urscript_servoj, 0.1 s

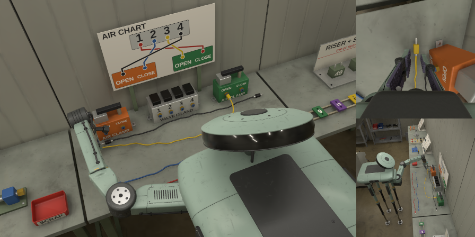R joints -82 95 79 77 -98 -87 -73, 724 394 896, 26 -7 -96, 94 -22 27, 24. Torso joints 599. Base. Camera -269 303 1996, 65 -19 -73, -36 -93 -7
servoj([-1.4307, 1.6661, 1.3841, 1.3446, -1.7078, -1.5117, -1.2705])
rq_move(204)
set_torso([0.599])
set_base([0.000, 0.000, 0.0000])

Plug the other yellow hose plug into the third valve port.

servoj([-1.4217, 1.6348, 1.4095, 1.3502, -1.6803, -1.4772, -1.2756])
set_torso([0.602])
set_base([0.000, 0.000, -0.0001])
